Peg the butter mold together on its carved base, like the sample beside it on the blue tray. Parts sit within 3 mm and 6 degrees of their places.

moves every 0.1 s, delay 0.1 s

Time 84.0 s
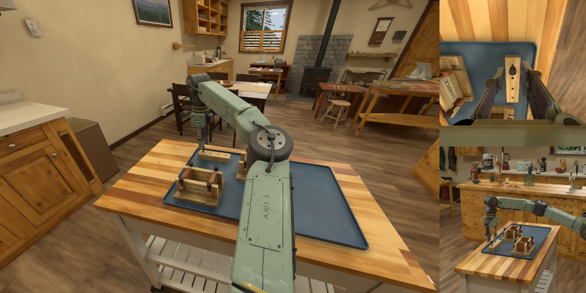C533 R480592403500600500525500597030e526552328

hold
hold
hold
hold
R500499500
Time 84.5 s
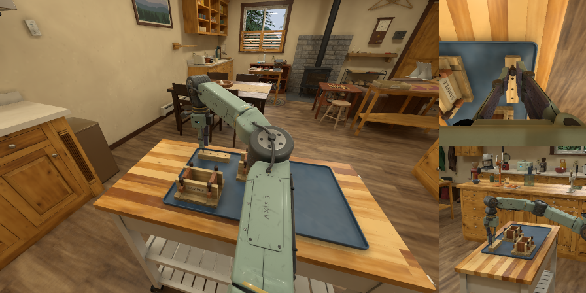C533 R480593403500600500525500597013e526553328

R500496500500500500495
R500490500500500500504
R501478500
R503468499
R511460497
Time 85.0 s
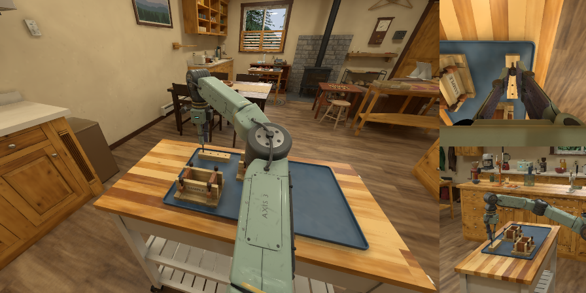C533 R480584403500600500525500597013e524549327

R521458494
R535466491
R545480488
R552492486
R556498484
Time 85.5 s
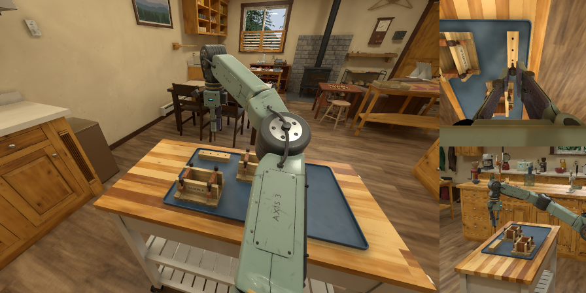C533 R500570397500600501525499597013e534542320

R556501484
R557501484
R558501484
R556501485
R556503485
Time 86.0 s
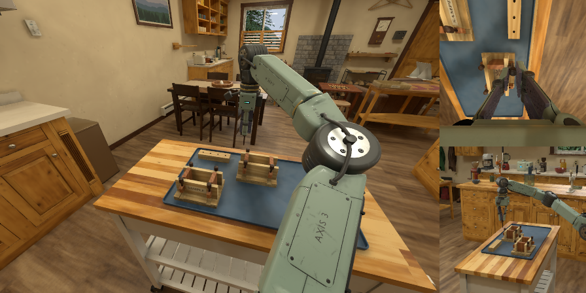C532 R530570389500600501525500597013e554542308

R551505486
R544510487
R533513489
R521515492
R510514495
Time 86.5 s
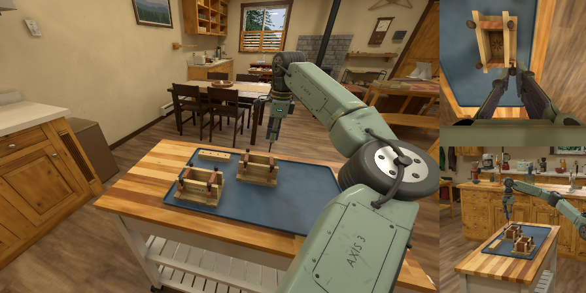C532 R550575382500600500525500597013e565546299

R503511497
R501506498
R500503499
R500501500
hold
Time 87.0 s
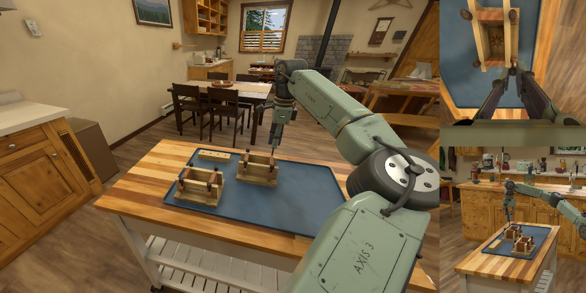C533 R551579381500600500525500597013e567547297

hold
R499500500
hold
R498502499
R497503499
R498504499
R499505499
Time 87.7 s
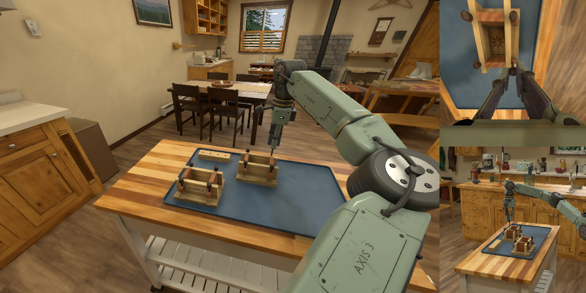C532 R550580381500600500525500597013e568548297

R500504500
R500502500
R500501500
hold
hold
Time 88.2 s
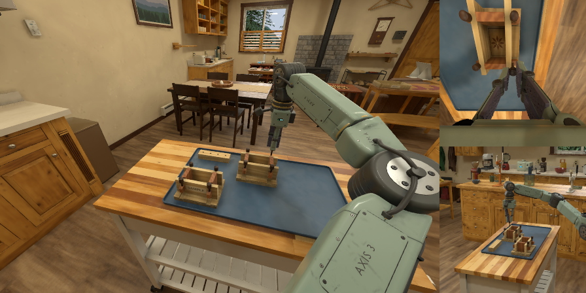C532 R550581381500600500525500597013e568548297

R500503500
R500507500
R500511500
R500513500
R500511500
R500507500
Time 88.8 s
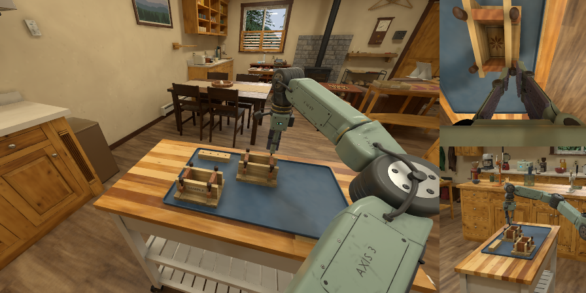C532 R550586381500600500525500597013e570551296

R500503500
hold
hold
R500500500500500500510
R500500500500500500509
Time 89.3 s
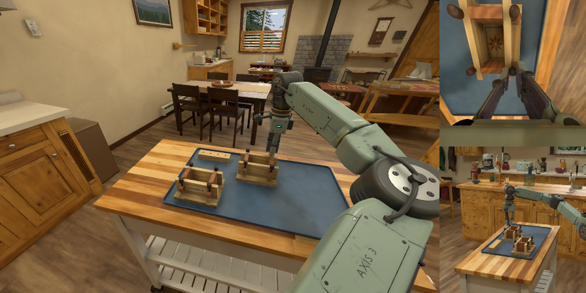C532 R550587381500600500525500597013e570551296

hold
hold
R500499500
R500495500
R499489499500500500540
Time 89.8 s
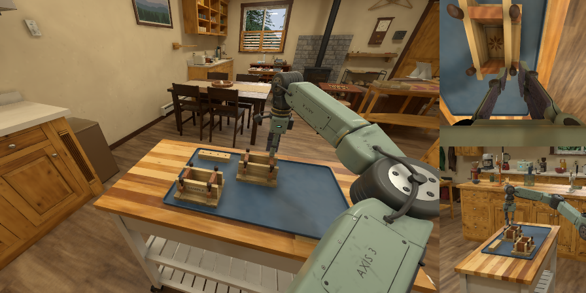C533 R550587381500600500525500597022e570551296

R496481495500500500540
R492475489500500500540
R486476479500500500540
R482481473500500500540
R484488476499500500538
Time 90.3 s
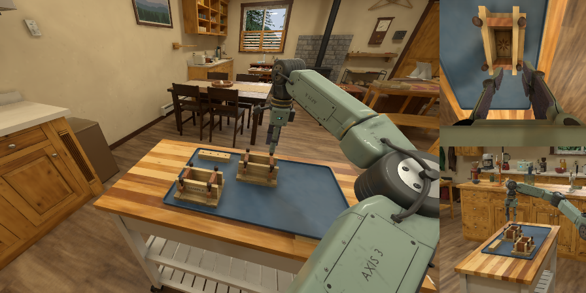C533 R545576374500600501525499597047e570545292

R489493484
R494498492
hold
R500500500
hold
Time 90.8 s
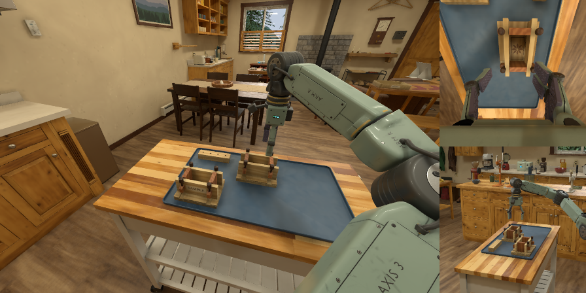C532 R541574369500600500525500597080e571544289

hold
hold
hold
hold
hold
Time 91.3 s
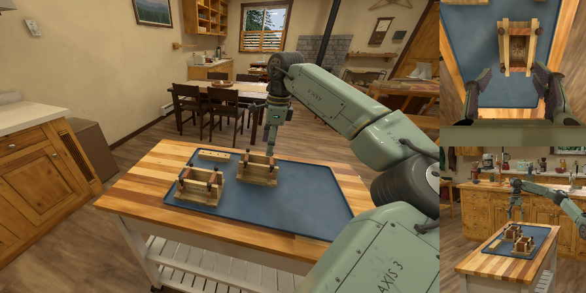C533 R541574369500600500525500597080e571544289

hold
hold
hold
hold
hold
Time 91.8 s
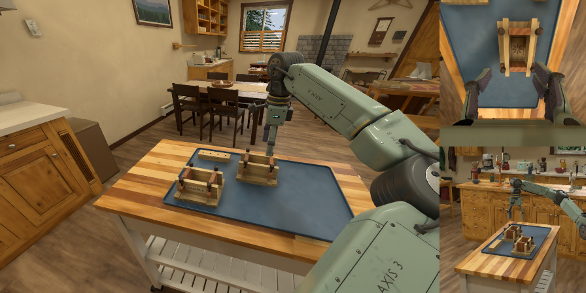C533 R541574369500600500525500597080e571544289

done
